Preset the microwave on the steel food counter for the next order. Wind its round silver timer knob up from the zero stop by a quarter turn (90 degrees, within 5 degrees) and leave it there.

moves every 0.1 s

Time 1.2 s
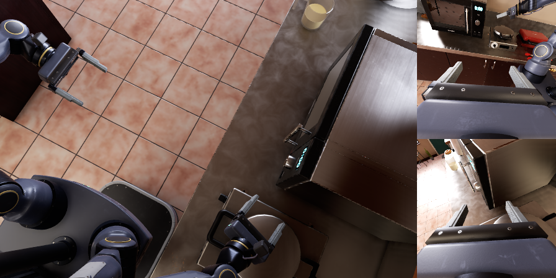C575 R543709256561550561567509426088e439639209 L421702339582535455455492411110e338648304

R522515526488515495496
R514513523488515495500
R507511520487515495496
R501510517487515496500 L499499499
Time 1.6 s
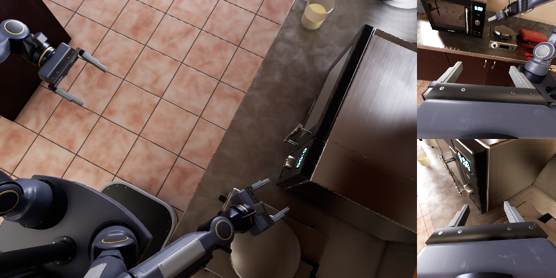C575 R548715266575555537549490414080e449640206 L421702339582535455455492411110e338648304

R498507514487515495495
R495505510487515495500
R492504508487514495496
R491503506486513494500
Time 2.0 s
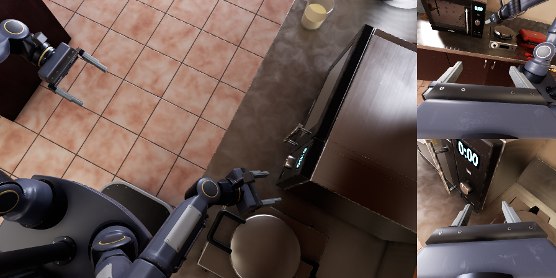C575 R546718271584554509529470409071e462643207 L421702339582535455455492411110e338648304

R491502506486512494496
R491501507485512493500
R492501509484511493496
R495503511484509492500
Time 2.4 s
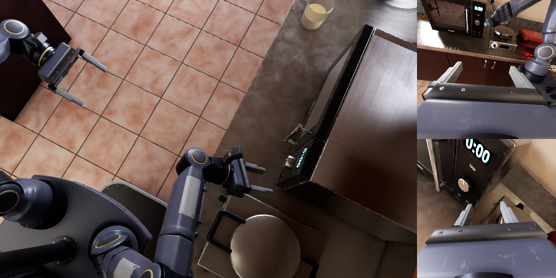C575 R542719275588545485511448415063e481650216 L421702339582535455455492411110e338648304

R496504513484508492500
R498505516483507492500
R500506519483506492500
R501508521483505491500e515526552
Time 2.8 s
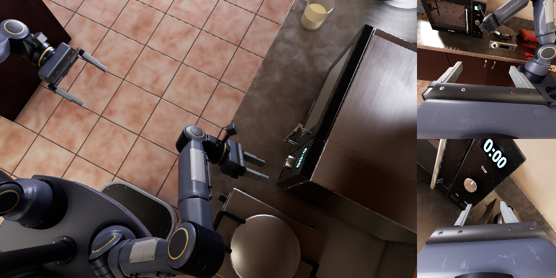C575 R542722283590528467497428430063e494661234 L421702339582535455455492411110e338648304

R502508523483505490500e503521554
R503507522484504491500e496519551
R504506521486504491500e493519546
R504503517488504492500e493517537
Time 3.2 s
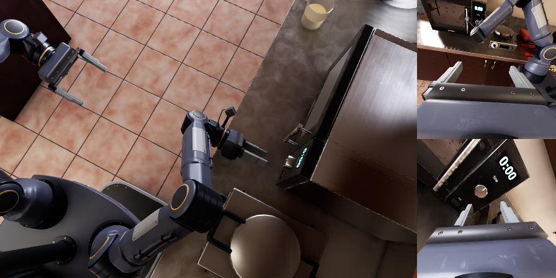C575 R544725293590507457482416449063e494670255 L421702339582535455455492411110e338648304

R504502513491503494500e493514528
R502500507495502497500e496508516
hold
hold
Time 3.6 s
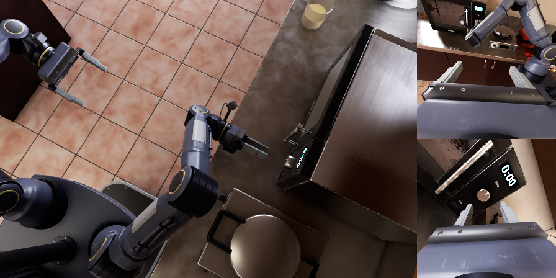C575 R544725296589500454477413456063e492674263 L421702339582535455454492411110e338647304

R500500499
hold
R506500497e499500501
R516501494e497498501
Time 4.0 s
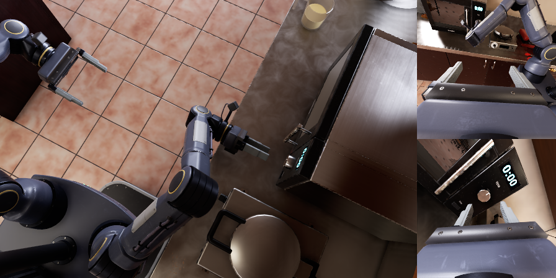C575 R546726295589500454477413455063e492674263 L421702339582535455454492411110e338647304

R525501491500499499500e500499498
R530502488
R529502487
R525501489
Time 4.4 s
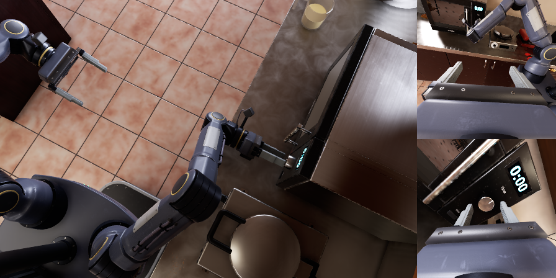C575 R559727291589500455477414455063e493674261 L421702339582535455454492411110e338648304

R517499492
R509499494
R504499497
R501500498500500500500
